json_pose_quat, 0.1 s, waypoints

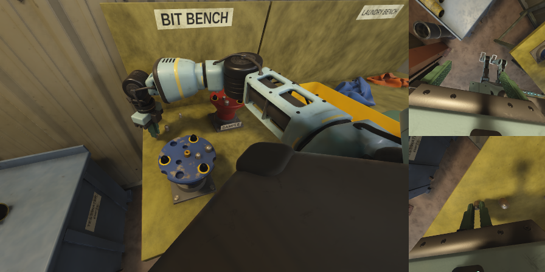R 621 -215 36, 1 0 -100, 38 -93 0, 13. L 315 296 384, 0 0 -100, 0 -100 0, 110. Base. Head -47 46. Camera 193 -59 436, 48 -51 -72, -73 -68 0
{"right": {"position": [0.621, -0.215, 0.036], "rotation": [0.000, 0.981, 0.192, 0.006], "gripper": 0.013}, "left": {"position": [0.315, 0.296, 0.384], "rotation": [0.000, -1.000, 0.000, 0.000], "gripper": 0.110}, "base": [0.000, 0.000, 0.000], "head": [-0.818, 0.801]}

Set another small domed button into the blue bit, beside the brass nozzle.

{"right": {"position": [0.607, -0.215, 0.069], "rotation": [0.002, 0.982, 0.189, 0.003], "gripper": 0.000}, "base": [0.000, 0.000, 0.001], "head": [-0.810, 0.798]}
